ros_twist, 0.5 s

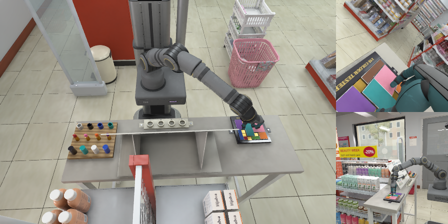R 433 444 894, -2 0 -100, 0 100 0, 29, tips 12 12 104, 12 71 105, 5 37 58. Base. Camera 876 55 1631, -59 3 -81, 3 100 1

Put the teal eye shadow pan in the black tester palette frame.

twist: {linear: {x: -0.108, y: 0.000, z: 0.136}, angular: {x: 0.01, y: -0.02, z: 0.00}}
gripper: {position: 0.045}
thumb: {thumb_x: 0.000, thumb_y: -0.014, thumb_z: 0.000}
index: {index_x: 0.000, index_y: 0.006, index_z: 0.000}
middle: {middle_x: 0.000, middle_y: 0.000, middle_z: 0.005}
cmd_vel: {linear: {x: 0.000, y: 0.000}, angular: {z: 0.000}}
